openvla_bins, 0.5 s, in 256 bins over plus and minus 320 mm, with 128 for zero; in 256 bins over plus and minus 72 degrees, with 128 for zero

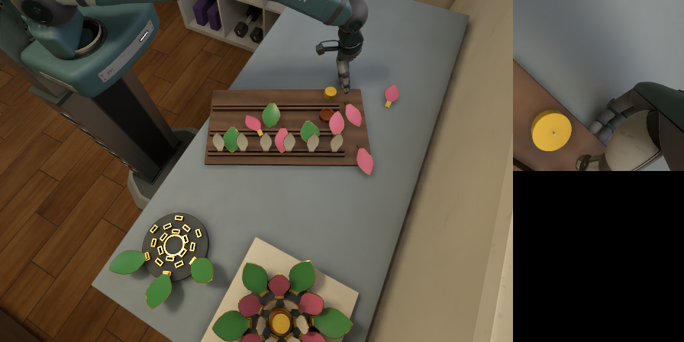R 291 -275 841, 23 84 50, 18 -54 82, 30, tips 15 25 124, 21 70 126, 4 70 126. Base. Camera 710, -4 -39 -92

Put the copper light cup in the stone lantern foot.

129 148 120 129 132 138 74 128 128 128 128 128 128 128 128 128 128 128 128
